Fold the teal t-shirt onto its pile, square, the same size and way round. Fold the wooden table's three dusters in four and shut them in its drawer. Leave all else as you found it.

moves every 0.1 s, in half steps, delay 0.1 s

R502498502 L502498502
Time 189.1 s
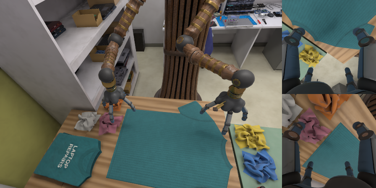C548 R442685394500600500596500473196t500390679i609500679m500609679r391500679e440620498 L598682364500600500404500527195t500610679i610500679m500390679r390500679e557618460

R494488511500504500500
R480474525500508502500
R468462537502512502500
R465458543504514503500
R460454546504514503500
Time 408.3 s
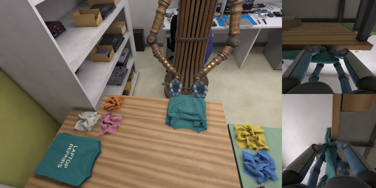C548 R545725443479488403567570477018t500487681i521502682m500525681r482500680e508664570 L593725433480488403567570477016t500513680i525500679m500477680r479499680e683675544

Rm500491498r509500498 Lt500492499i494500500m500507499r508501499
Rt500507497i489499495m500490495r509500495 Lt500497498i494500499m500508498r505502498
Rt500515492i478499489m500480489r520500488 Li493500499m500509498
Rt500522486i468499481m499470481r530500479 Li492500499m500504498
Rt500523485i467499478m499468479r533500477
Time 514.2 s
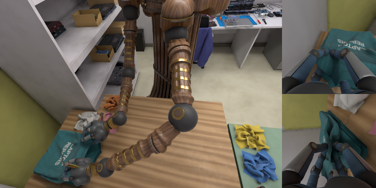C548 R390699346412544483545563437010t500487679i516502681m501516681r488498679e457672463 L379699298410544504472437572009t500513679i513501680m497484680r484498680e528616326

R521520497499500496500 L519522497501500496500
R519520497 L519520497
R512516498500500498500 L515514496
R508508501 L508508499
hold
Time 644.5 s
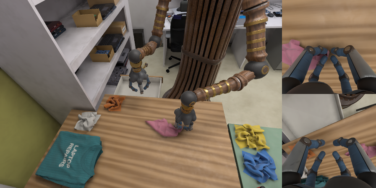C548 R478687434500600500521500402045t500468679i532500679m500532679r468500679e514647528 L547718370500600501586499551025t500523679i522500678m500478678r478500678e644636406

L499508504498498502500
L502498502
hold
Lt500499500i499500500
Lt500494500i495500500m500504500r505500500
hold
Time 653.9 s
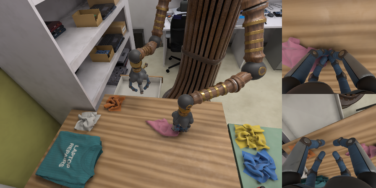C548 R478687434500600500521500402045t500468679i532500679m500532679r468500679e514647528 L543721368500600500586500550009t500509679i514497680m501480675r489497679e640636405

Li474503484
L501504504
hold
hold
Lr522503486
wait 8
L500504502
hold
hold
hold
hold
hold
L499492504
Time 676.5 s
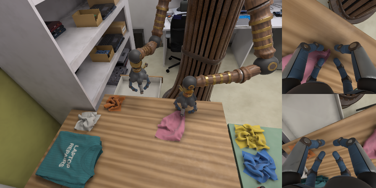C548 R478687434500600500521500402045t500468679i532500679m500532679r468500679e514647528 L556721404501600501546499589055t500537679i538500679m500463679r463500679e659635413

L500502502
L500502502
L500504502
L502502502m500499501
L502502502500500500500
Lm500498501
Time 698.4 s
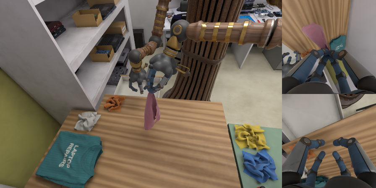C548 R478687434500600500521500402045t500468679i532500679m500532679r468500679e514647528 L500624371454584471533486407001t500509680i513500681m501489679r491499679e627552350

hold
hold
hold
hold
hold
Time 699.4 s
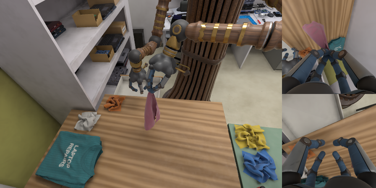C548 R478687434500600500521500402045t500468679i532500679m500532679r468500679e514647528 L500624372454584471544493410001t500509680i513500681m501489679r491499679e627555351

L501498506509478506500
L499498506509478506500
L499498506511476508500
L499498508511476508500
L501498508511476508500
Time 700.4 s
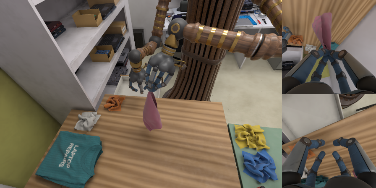C548 R478687434500600500521500402045t500468679i532500679m500532679r468500679e514647528 L500624374457585469579519442001t500509680i512499681m500488679r491499679e626570353

L501498508513472508500
L501498508513470510500
L499496508515470510500
L499498508515470508500
L499498508515470508500
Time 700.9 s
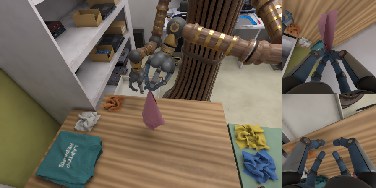C548 R478687434500600500521500402045t500468679i532500679m500532679r468500679e514647528 L500624375458585469590533470001t500509680i512499680m499488679r491499679e624579356

L499498508515468510500
L498498510515468510500e488528512
L498498510515468510500
L499498508515468508500
L498498510515468508500
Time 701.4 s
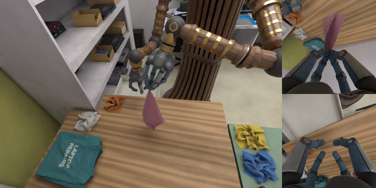C548 R478687434500600500521500402045t500468679i532500679m500532679r468500679e514647528 L500624376460586470590543504001t500509680i511499680m499488679r491499679e622588360

L498498510513470508500
L499500506507482505500
hold
hold
L501498504
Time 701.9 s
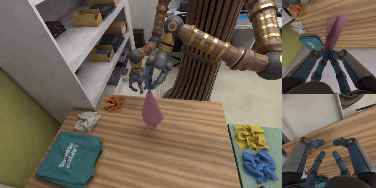C548 R478687434500600500521500402045t500468679i532500679m500532679r468500679e514647528 L499624377461587470586546523001t500509680i511499680m499488679r491499679e619595363

hold
hold
hold
hold
hold
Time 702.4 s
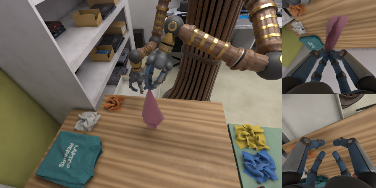C548 R478687434500600500521500402045t500468679i532500679m500532679r468500679e514647528 L499624377461587470586546523001t500509680i511499680m499488679r491499679e619595363

hold
L499498506507486507500
L498498510512472512500
L498498510514466512500e489530518
L498498510515466510500
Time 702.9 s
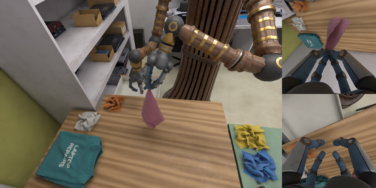C548 R478687434500600500521500402045t500468679i532500679m500532679r468500679e514647528 L499624378460587470579549537001t500509680i511499680m500488679r491499679e619598365

L498500510515468510500
L498500510515468510500
L498500510513468510500
L498498510513470510500
L498498510513470510500e487522518
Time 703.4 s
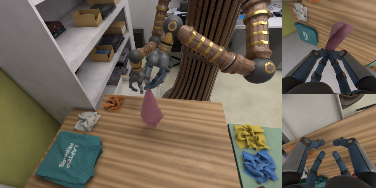C548 R478687434500600500521500402045t500468679i532500679m500532679r468500679e514647528 L499624380461587470558548566001t500509680i511499680m500488679r491499679e615607371

L498500512513470510500
L498500510513470510500
L498502510513470510500
L498500510513470508500
L498500510513472508500
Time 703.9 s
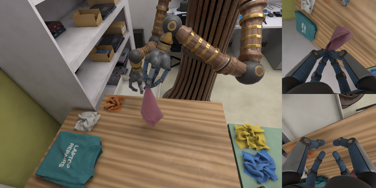C548 R478687434500600500521500402045t500468679i532500679m500532679r468500679e514647528 L498625381462587470531542585001t500509680i511499680m500488680r491499679e612615378

L498500510511472510500e487518518
L499502508511472510500e489516516
L498500510511474508500
L498500510511474508500
L498500510511476508500
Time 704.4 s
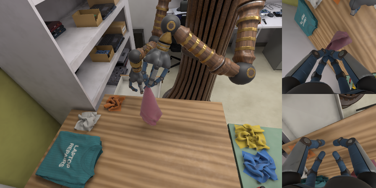C548 R478687434500600500521500402045t500468679i532500679m500532679r468500679e514647528 L498625383462588471504533594001t500509680i511499680m500488680r491499679e609620384

L499500508511476508500
L499500508509478508500
L499500508509478508500
L499500508509478508500e492510513
L499502508507480507500
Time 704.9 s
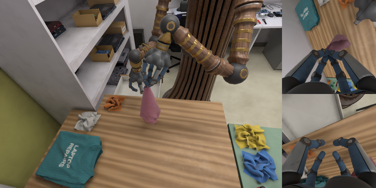C548 R478687434500600500521500402045t500468679i532500679m500532679r468500679e514647528 L497626385462588472481522596001t500509679i511499680m500488680r491499679e606625390

L499500508507482505500
L499500508507484505500
L499500506504490503500
hold
hold
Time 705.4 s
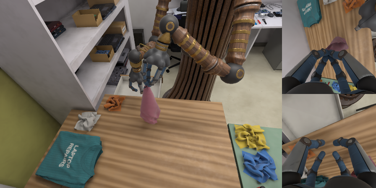C548 R478687434500600500521500402045t500468679i532500679m500532679r468500679e514647528 L497626386463588472467516593001t500509679i511499680m500488680r491499679e604628393

hold
hold
L502498502
L502498500
hold
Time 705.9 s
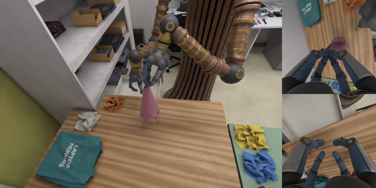C548 R478687434500600500521500402045t500468679i532500679m500532679r468500679e514647528 L497626386463588472467516593001t500509679i511499680m500488680r491499679e604628393

L502498502
hold
hold
hold
hold
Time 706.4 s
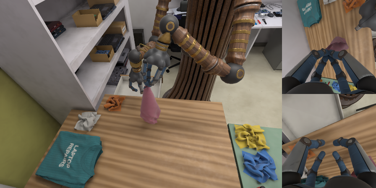C548 R478687434500600500521500402045t500468679i532500679m500532679r468500679e514647528 L497626386463588472467516593001t500509679i511499680m500488680r491499679e604628393

hold
hold
hold
hold
hold
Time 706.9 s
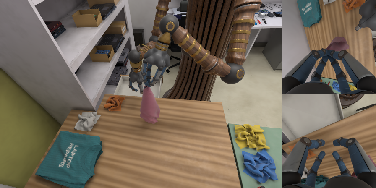C548 R478687434500600500521500402045t500468679i532500679m500532679r468500679e514647528 L497626386463588472467516593001t500509679i511499680m500488680r491499679e604628393

hold
hold
hold
hold
hold
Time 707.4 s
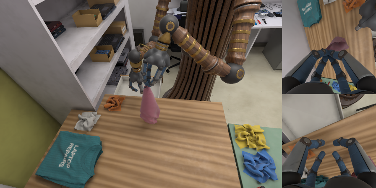C548 R478687434500600500521500402045t500468679i532500679m500532679r468500679e514647528 L497626386463588472467516593001t500509679i511499680m500488680r491499679e604628393

hold
hold
hold
hold
hold
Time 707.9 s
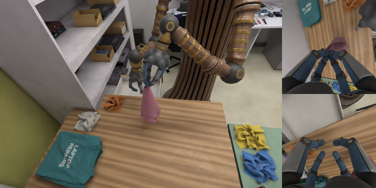C548 R478687434500600500521500402045t500468679i532500679m500532679r468500679e514647528 L497626386463588472467516593001t500509679i511499680m500488680r491499679e604628393

hold
hold
hold
hold
hold
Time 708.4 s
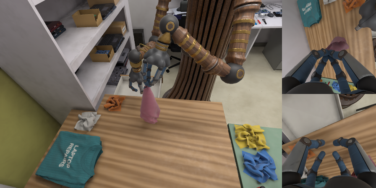C548 R478687434500600500521500402045t500468679i532500679m500532679r468500679e514647528 L497626386463588472467516593001t500509679i511499680m500488680r491499679e604628393

hold
L504514501500504498500
L508530501501508494500
L510538500501510492500e517506505
L510540500501510492500e520506503
L512542498499510492500e519508505
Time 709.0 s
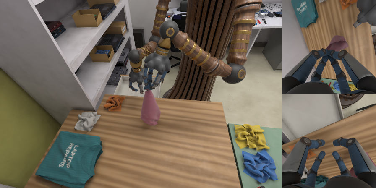C548 R478687434500600500521500402045t500468679i532500679m500532679r468500679e514647528 L498633385465590474474517595001t500509679i511499680m500488680r491499679e607629394

L514542498499512492500e519508507
L517542497502512490500e519506507
L519544497502512490500e521506507
L521546497499514492500e527510508
L525546494499516494500e533512511
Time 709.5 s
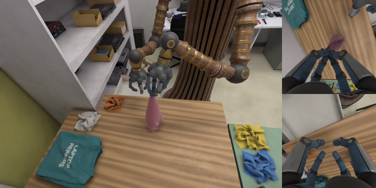C548 R478687434500600500521500402045t500468679i532500679m500532679r468500679e514647528 L503646384470593478487518597001t500509679i511499680m500488680r491499679e613632397

L530546493499516494500e537512512
L534544493499516494500e537510512
L538546492501516492500e539508512
L540546490501516492500e539506512
L542546489499516492500e541504511
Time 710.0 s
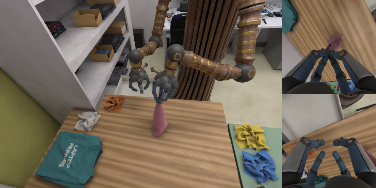C548 R478687434500600500521500402045t500468679i532500679m500532679r468500679e514647528 L512660381473595482503519598001t500509679i511500680m500488680r491499679e624635401

L544546489499516492500e543502509
L547546487499516492500e543500507
L547544487499518492500e542498505
L547544487501518492500e542496503
L546544489501518492500e541492498
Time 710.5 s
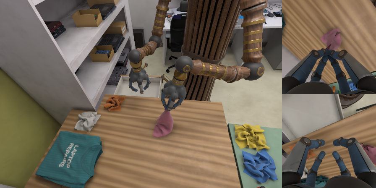C548 R478687434500600500521500402045t500468679i532500679m500532679r468500679e514647528 L524673377477596486521519596001t500509680i511500680m501488680r491499679e637636404

L546544489499516494500e543492499
L544544489499518496500
L544544489501518496500
L544542489501518496500
L544542489501518496500
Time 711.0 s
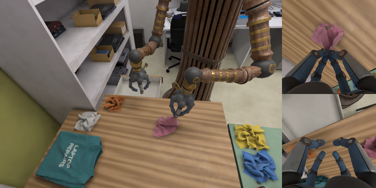C548 R478687434500600500521500402045t500468679i532500679m500532679r468500679e514647528 L537686373479597489537518591001t500509680i511500680m501488680r491498679e650634405

L545540487500518498500
L542538489500518498500
L544538489499516496500
L542536491499516496500
L542536489500516498500
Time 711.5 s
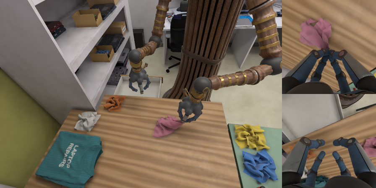C548 R478687434500600500521500402045t500468679i532500679m500532679r468500679e514647528 L549698369480598492553517583001t500509679i511500680m501488680r491498679e662630405

L540534490500516498500
L540532490500514498500
L538530492500514498500
L536528492498514498500
L534526491498512498500
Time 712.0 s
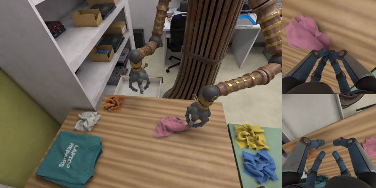C548 R478687434500600500521500402045t500468679i532500679m500532679r468500679e514647528 L560708366481598495565516575001t500509680i511500680m501488680r491498679e670625404

L532524493500512498500
L532522491500512498500
L527518494500510498500
L516510499
hold
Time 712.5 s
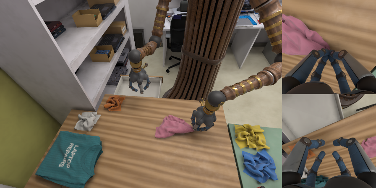C548 R478687434500600500521500402045t500468679i532500679m500532679r468500679e514647528 L568714363482598497572515567001t500509679i511500680m502489679r491498679e675622403

hold
hold
hold
R513500492496500499500t500503500i498500500m500498500r503500500
R526502480492502499500t500505500i495500500m500496500r505500500
R533506473490502498500t500505500m500496500r505500500
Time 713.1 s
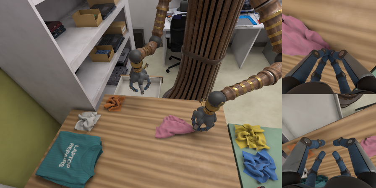C548 R480687432501600498521498402042t500469679i531500679m500531679r469500679e514647528 L568714363483598497572515567001t500509679i511500680m502489679r491498679e675622403

R535508471488502498500t500505500i495500500m500496500r505500500
R539508470486502498500t500501500i499500500m500499500r502500500
R540510468484500497500t500505498i493500497m500493497r507500497
R540514466484500497500t500501500i498500500m500498500r502500500
R542516464484502497500t500503498i496500498m500496498r505500498
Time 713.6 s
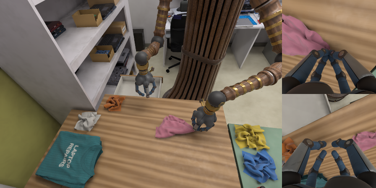C548 R490690422502599486519486403029t500476678i524500678m500525677r476500678e518648528 L568714363483598497572515567001t500509679i511500680m502489679r491498679e675622403

R542518464484502497500t500507497i490500496m500491496r510500496
R543520462482502497500t500499501i501500501m500501501r498500501
R543520462482502499500
R543522462482502499500m500505503
R543524462482502497500
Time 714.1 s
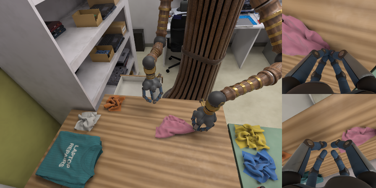C548 R502696411503596472517472406028t500476679i523500678m500524678r477500678e524650529 L568714363483598497572515567001t500509679i511500680m502489679r491498679e675622403

R541524462482502497500
R539524462480502497500
R538526464480500497500
R539528462479498495500
R539530458479496495500
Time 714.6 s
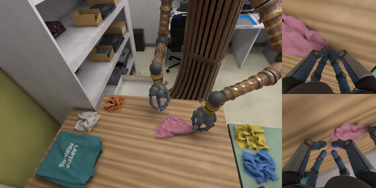C548 R513703398506590457515456411030t500476679i524500679m500525678r475500679e528651531 L568714363483598497572515567001t500509679i511500680m502489679r491498679e675622403

R535530461479494495500
R529530468479494495500
R517534482480496497500
R507536493484498497500
R502538500
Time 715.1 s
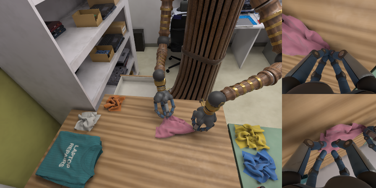C548 R521712389512581442517441421030t500476679i524500679m500525678r475500679e531651532 L568714363483598497572515567001t500509679i511500680m502489679r491498679e675622403

R499534504
R499520504
hold
hold
R500498502
hold
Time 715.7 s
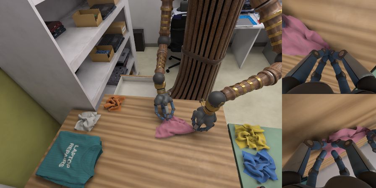C548 R521718389512579440517439423030t500476679i524500679m500525678r475500679e531651533 L568714363483598497572515567001t500509679i511500680m502489679r491498679e675622403

R500500502
hold
hold
R500500502t500499500
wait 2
R499500504t500498501
hold
R502500502
hold
R501500504t500497501
R504500511
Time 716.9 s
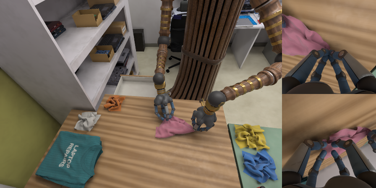C548 R521719389512579440517439423029t500477678i524500679m500525678r475500679e531651533 L568714363483598497572515567001t500509679i511500680m502489679r491498679e675622403

R507500519
R510502526t500496502
R511502530
R513502532
R515504535t500495502
